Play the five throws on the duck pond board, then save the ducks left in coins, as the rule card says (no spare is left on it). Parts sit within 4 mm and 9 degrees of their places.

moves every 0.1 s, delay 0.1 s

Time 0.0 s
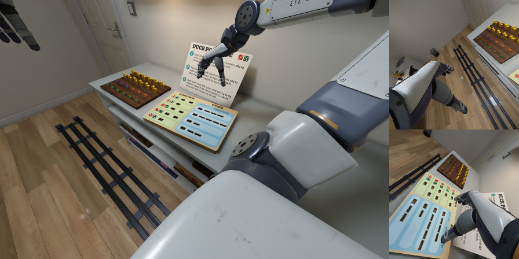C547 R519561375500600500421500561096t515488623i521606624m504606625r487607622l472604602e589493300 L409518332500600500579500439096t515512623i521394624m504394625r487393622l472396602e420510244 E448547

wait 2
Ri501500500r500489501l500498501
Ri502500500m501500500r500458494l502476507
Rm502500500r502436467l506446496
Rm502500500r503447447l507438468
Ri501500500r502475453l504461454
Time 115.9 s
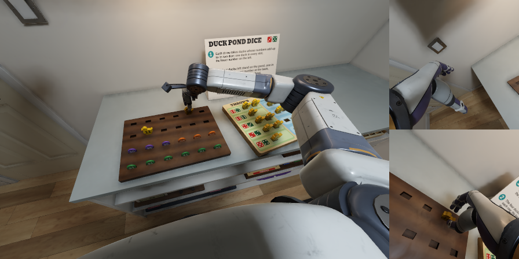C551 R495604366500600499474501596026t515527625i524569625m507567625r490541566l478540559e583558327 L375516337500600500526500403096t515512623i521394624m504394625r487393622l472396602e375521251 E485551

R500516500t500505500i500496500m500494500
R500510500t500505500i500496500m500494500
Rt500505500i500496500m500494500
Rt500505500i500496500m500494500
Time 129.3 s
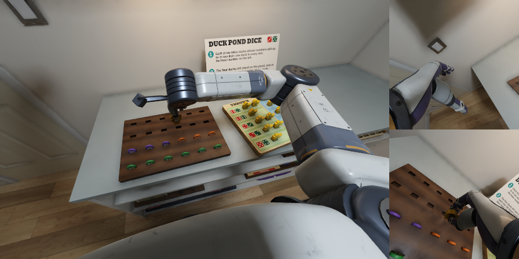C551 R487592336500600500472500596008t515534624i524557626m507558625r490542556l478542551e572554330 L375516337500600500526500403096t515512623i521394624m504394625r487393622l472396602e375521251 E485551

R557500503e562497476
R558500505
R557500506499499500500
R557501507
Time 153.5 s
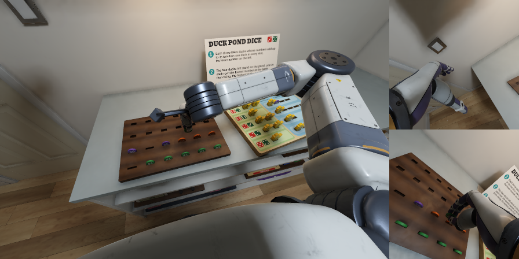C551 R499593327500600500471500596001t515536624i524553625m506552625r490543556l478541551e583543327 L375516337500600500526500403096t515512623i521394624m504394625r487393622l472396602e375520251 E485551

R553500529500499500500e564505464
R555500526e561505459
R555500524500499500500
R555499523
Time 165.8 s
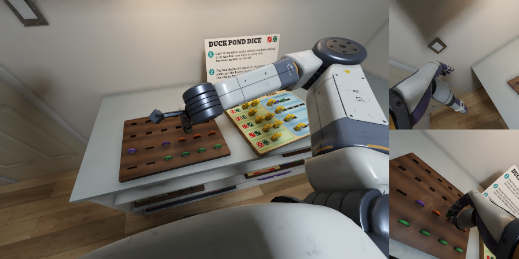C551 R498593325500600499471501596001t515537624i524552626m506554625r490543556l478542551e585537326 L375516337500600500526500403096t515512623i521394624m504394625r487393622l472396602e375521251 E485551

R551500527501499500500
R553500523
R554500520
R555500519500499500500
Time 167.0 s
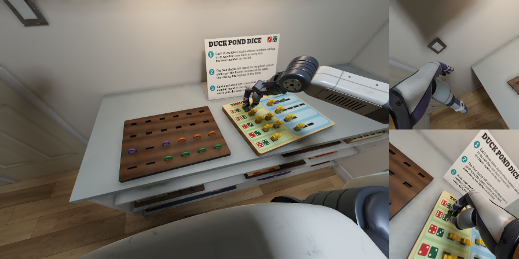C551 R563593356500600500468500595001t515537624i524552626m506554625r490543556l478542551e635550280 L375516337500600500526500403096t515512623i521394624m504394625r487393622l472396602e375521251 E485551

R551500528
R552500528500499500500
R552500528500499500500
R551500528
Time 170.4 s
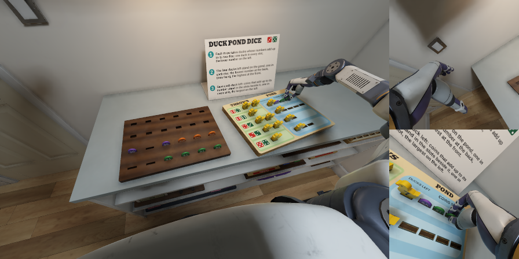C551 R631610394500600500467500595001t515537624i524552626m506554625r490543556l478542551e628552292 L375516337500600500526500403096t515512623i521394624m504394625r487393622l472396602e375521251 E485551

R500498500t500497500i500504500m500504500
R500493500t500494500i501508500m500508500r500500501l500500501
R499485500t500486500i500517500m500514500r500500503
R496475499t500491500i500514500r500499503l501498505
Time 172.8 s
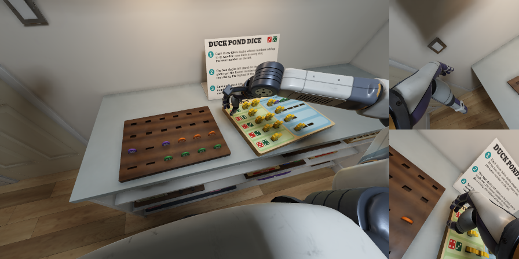C551 R537596351500600500470500596029t515525624i524569625m506569626r490541566l479539559e623545299 L375516337500600500526500403096t515512623i521394624m504394625r487393622l472396602e375521252 E485551

R445500476
R444500475
R445500475e443492538
R445500474499501500500e438489534
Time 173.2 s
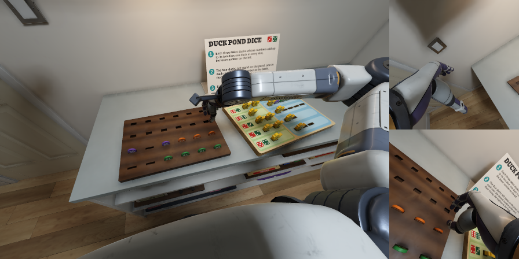C551 R515595340500600500471500596029t515525624i524569625m506569626r490541566l479539559e606542316 L375516337500600500526500403096t515512623i521394624m504394625r487393622l472396602e375521252 E485551

R445500474
R445501473
R445501474
R449506476e434500512
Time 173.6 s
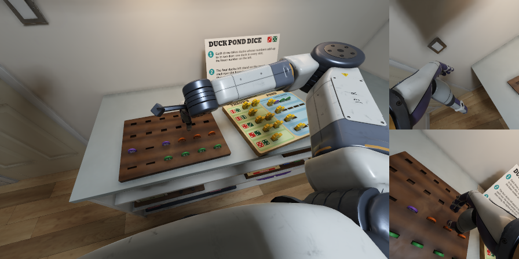C551 R493596330500600500472501596029t515525624i524569625m506569626r490541566l479539559e580539328 L375516337500600500526500403096t515512623i521394624m504394625r487393622l472396602e375521251 E485551

R455512479500501501500e442503507
R468519485
R481522491
R492517496
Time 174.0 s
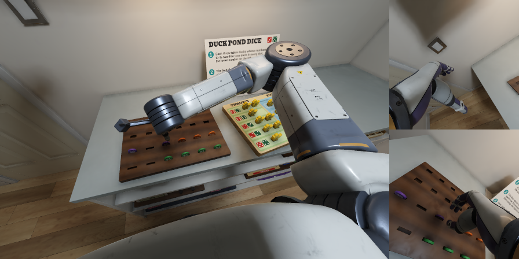C551 R474600321500600500473500596029t515525624i524569625m506569626r490541566l479539559e557541332 L375516337500600500526500403096t515512623i521394624m504394625r487393622l472396602e375521252 E485551

R497510499500500500500
R500504500
hold
hold
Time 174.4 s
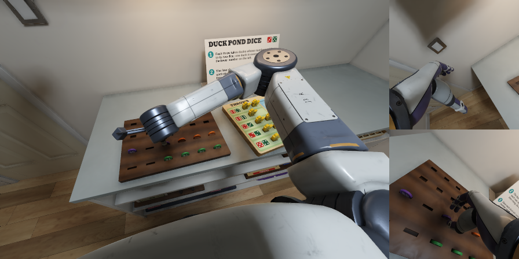C551 R472605320500600500473501596029t515525624i524569625m506569626r490541566l479539559e553544332 L375516337500600500526500403096t515512623i521394624m504394625r487393622l472396602e375521251 E485551

hold
R500505500t500505500i500496500m500494500
R500511500
R500514500t500505500i500496500m500494500
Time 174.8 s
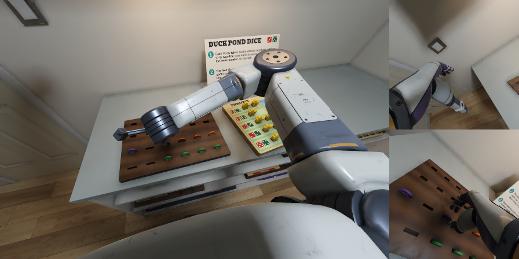C551 R472607320500600500473500596025t515527625i524567625m506566626r490541566l479539559e553544332 L375516337500600500526500403096t515512623i521394624m504394625r487393622l472396602e375521251 E485551

R500513500t500505500i500496500m500494500
R500510500t500504500i500496500m500494500
R500506500t500505500i500496500m500494500
R500503500t500505500i500496500m500494500
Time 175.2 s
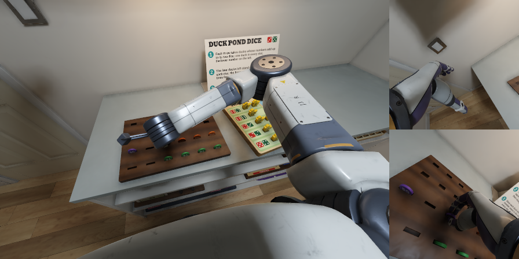C551 R472611320500600499473501596013t515533625i524562625m506559626r490541566l479539559e553548332 L375516337500600500526500403096t515512623i521394624m504394625r487393622l472396602e375521251 E485551

Rt500505500i500496500m500494500
Rt500505500i500495500m500494499
Rt500500499i500495500m500499499
Rt500500499i500495500
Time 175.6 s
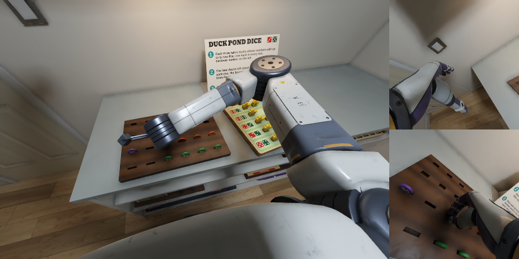C551 R472612320500600500473500596004t515537625i524557625m507554626r490541566l479539559e553548332 L375516337500600500526500403096t515512623i521394624m504394625r487393622l472396602e375521251 E485551

Ri500495500
Rt500502500i500497500m500498499
Rt501508498i499499499m499496498l500501500
Rt501513496i498497498m499494497r500500497l501501498
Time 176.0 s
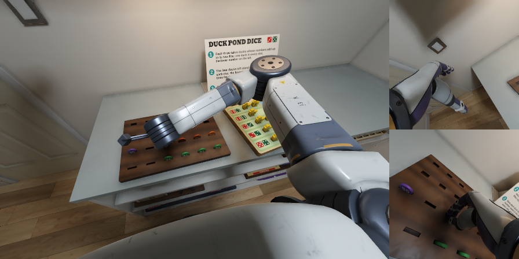C551 R472612320500600500473500596004t515535625i525554626m507554625r490541566l479539559e553548332 L375516337500600500526500403096t515512623i521394624m504394625r487393622l472396602e375521251 E485551

Rt502516494i498495497m499493497
Rt501514495i498494497r500500497l501500497
R500499500r500500497
R500495500i499493498m500492497l500500498
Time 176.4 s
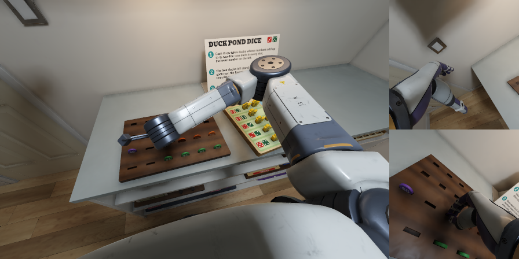C551 R472612320500600500473500596001t515538624i523555625m506554625r490540563l479539557e553548332 L375516337500600500526500403096t515512623i521394624m504394625r487393622l472396602e375521251 E485551

R500489500r500500497l500500498
R500480500r500500497l500500498e501485499
R502472501
R513465505m499492496r500501497l500501498
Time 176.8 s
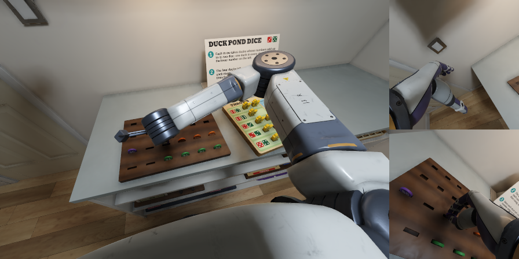C551 R472606320500600500473500596001t515538624i524554625m507554626r490540559l479539554e553545332 L375516337500600500526500403096t515512623i521394624m504394625r487393622l472396602e375521251 E485551

R527465509
R541475515500499500500
R549487518r499501499l500501499e561493490
R552496520500499500500e564498485
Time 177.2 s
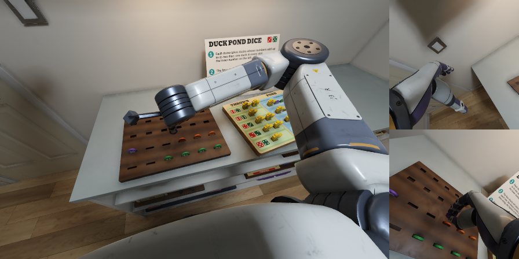C551 R484594325500600500473500596001t515538624i524554625m507554626r490541557l479540552e566538331 L375516337500600500526500403096t515512623i521394624m504394625r487393622l472396602e375521252 E485551

R552499521500499500500e565502480
R552500522r500501499l500501499
R553500522500499499500
R553500521
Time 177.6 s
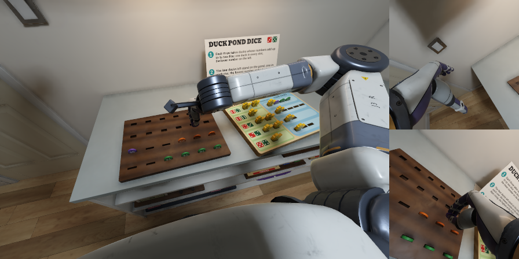C551 R506594333500600500472500596001t515538624i524554625m507554626r490542556l478542551e593539323 L375516337500600500526500403096t515512623i521394624m504394625r487393622l472396602e375521251 E485551

R553500520500499500500
R553500518500499500500e551508457
R554500517500498500500e547506453
R555500516
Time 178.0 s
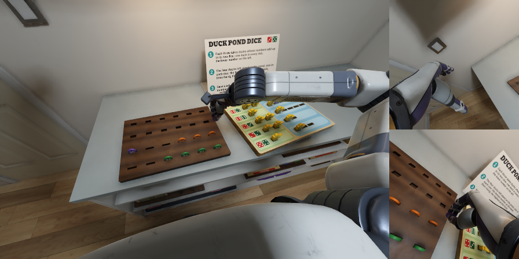C551 R527594341500600500470500595001t515538624i524554625m507554626r490543556l478542551e615543308 L375516337500600500526500403096t515512623i521394624m504394625r487393622l472396602e375521251 E485551

R555500516
R554500516500499500500
R555500517
R554500517500499500500
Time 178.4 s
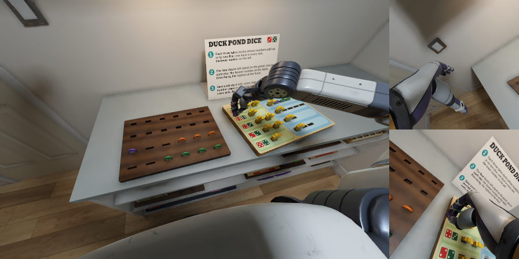C551 R549594348500600500468500595001t515538624i524554625m507554626r490543556l478542551e630547289 L375516337500600500526500403096t515512623i521394624m504394625r487393622l472396602e375521251 E485551

R553500517
R554500518501499499500
R554500519
R554500519500499500500
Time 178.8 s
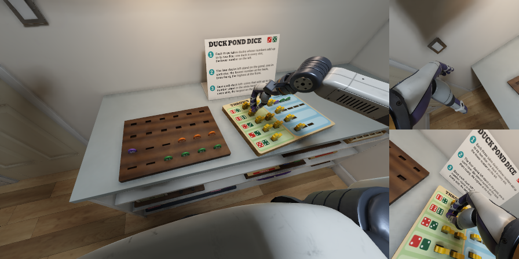C551 R571594356500600500467500594001t515538624i524554625m507554626r490543556l478542551e637550274 L375516337500600500526500403096t515512623i521394624m504394625r487393622l472396602e375521251 E485551

R554500519500498500500
R554500519
R553500519
R553500519500499500500
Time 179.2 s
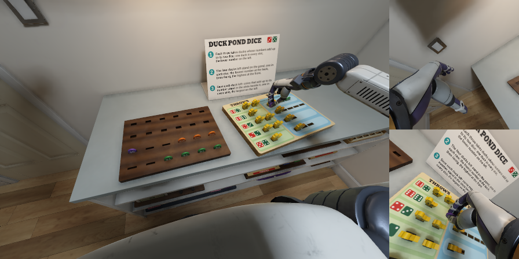C551 R593594364500600500465500594001t515538624i524554625m507554626r490543556l478542551e639551268 L375516337500600500526500403096t515512623i521394624m504394625r487393622l472396602e375521251 E485551

R552503518
R548510517500499499500
R540519514500499499500
R524525508
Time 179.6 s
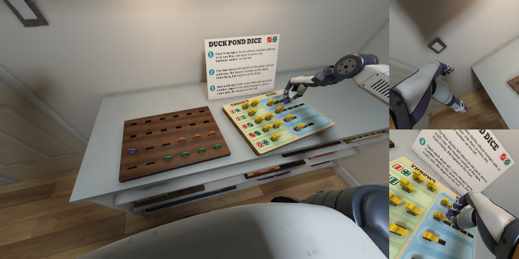C551 R614596371500600500464500593001t515538624i524554625m507554626r490543556l478542551e639551268 L375516337500600500526500403096t515512623i521394624m504394625r487393622l472396602e375521251 E485551

R510525503
R502518500
R500510500t501512496i498493497m499492495
R499504500
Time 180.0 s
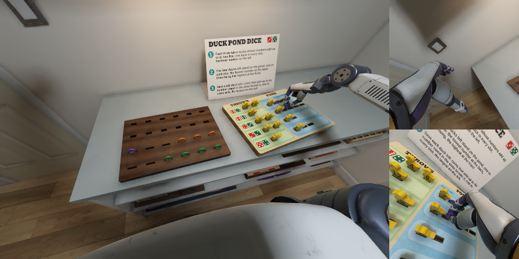C551 R618605372500600500464500593001t515538624i524554625m507554626r490543556l478542551e638551270 L375516337500600500526500403096t515512623i521394624m504394625r487393622l472396602e375521251 E485551

hold
hold
hold
R500501500501499500500
R500503501501498501500
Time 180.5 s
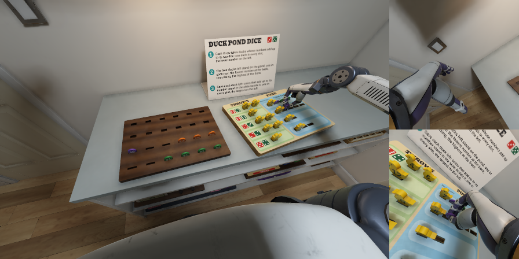C551 R618605372500600500464500593001t515537624i524554625m507553625r490543556l478542551e638551270 L375516337500600500526500403096t515512623i521394624m504394625r487393622l472396602e375521251 E485551

R500505500501497501500
R500506500
R500506500
R500506500
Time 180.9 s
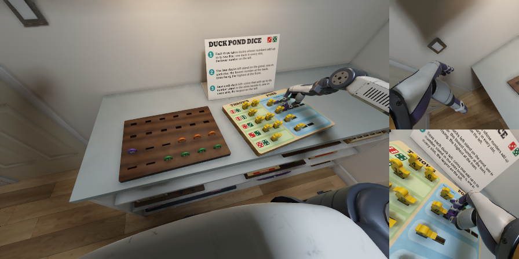C551 R618607372499600501461499592001t515537624i524554625m507553625r490543556l478542551e638551270 L375516337500600500526500403096t515512623i521394624m504394625r487393622l472396602e375521251 E485551

R500506500
R500506500
R500506500
R500504500
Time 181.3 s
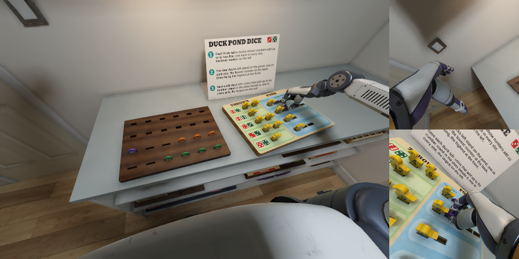C551 R618610372499600501461499592001t515537624i524554625m507553625r490543556l478542551e638551270 L375516337500600500526500403096t515512623i521394624m504394625r487393622l472396602e375521251 E485551

R500502500
hold
hold
Rt500508497i499496498m499495498
R500500500t500502500i500499500m500499500
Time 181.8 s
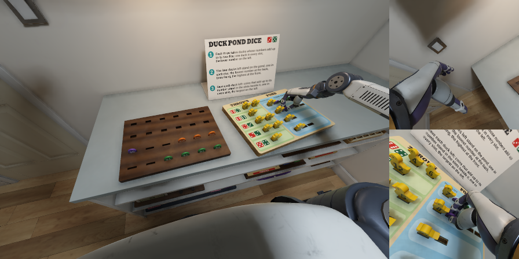C551 R618611372499600501461499592001t515537624i524554625m507553625r490543556l478542551e638551270 L375516337500600500526500403096t515512623i521394624m504394625r487393622l472396602e375521251 E485551

R500499500t500499500i500502500m500502500
R500497500t500497500i500504500m500504500
R500492500t500494500i500508500m500509500r500500501l500500501
R500485500t500486500i500513500m500515500r500500503l501498503
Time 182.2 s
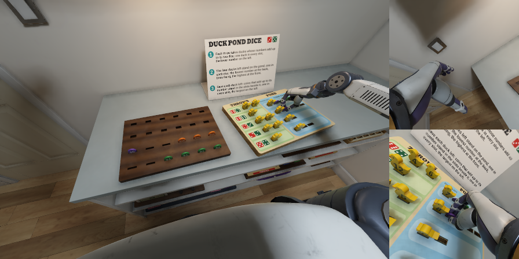C551 R618610372499600501461499592006t515535624i524557625m507556625r490543556l478542551e638551270 L375516337500600500526500403096t515512623i521394624m504394625r487393622l472396602e375521251 E485551

R497475499t500490500m500512500r500499504l501497504
R491469495t500494500r500498507l500499503
R474472488m499501500l500499502
R458480480500501500500r500500504l500500502
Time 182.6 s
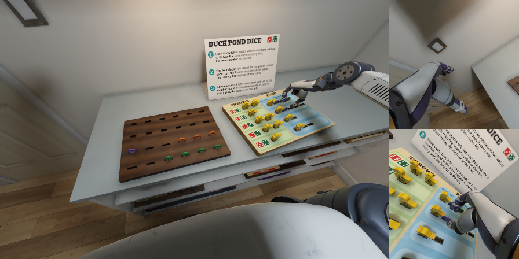C551 R615600371499600501461499592030t515524624i524569625m507569625r490541562l478540555e638551269 L375516337500600500526500403096t515512623i521394624m504394625r487393622l472396602e375521251 E485551

R449490475r500500502
R446496474499502500500r500500502l500500502
R446499475
R445501474500501500500l500500502
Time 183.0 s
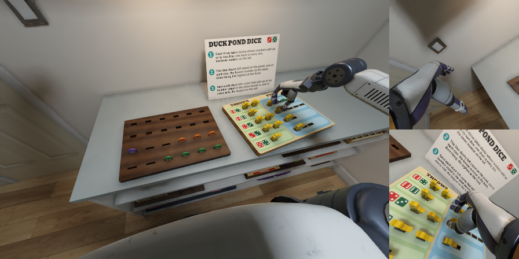C551 R595596361500600501463499593030t515524624i524569625m506569625r490541565l478540557e640551264 L375516337500600500526500403096t515512623i521394624m504394625r487393622l472396602e375521252 E485551

R445501474500501500500
R446500474
R446500475499501501500l501500501
R445500477499502501500
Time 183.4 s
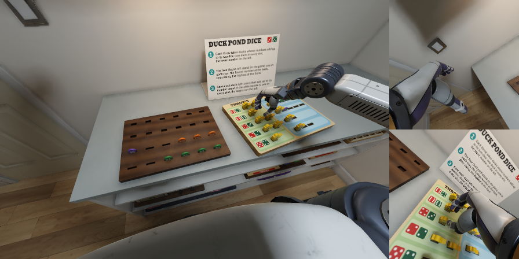C551 R573596350500600501464499593029t515524624i524569625m506569625r490541566l478540559e639550266 L375516337500600500526500403096t515512623i521394624m504394625r487393622l472396602e375521251 E485551

R444500481
R441500486e483498547 Le500500500
R440500491500501500500
R441499494
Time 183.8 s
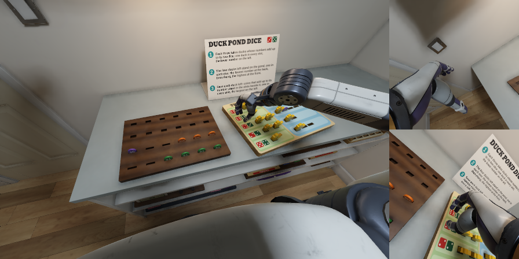C551 R549596343500600501466499594029t515524624i524569625m506569625r490540566l479539559e635550280 L375516337500600500526500403096t515512623i521394624m504394625r487393622l472396602e375521251 E485551

R441501492499501500500
R441500489499502500500
R443500484e453494552
R444500480
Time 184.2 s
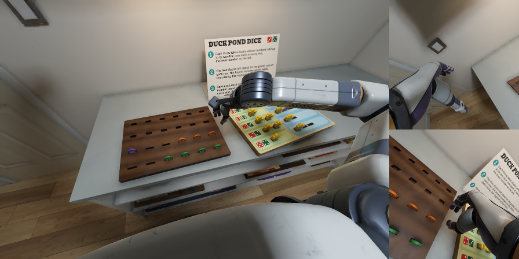C551 R526596339500600500468500595029t515524624i524569625m506569625r490540566l479539559e620549304 L375516337500600500526500403096t515512623i521394624m504394625r487393622l472396602e375521251 E485551

R446500475500501500500
R447499471
R450500466500501500500
R454500463500502500500e433495528
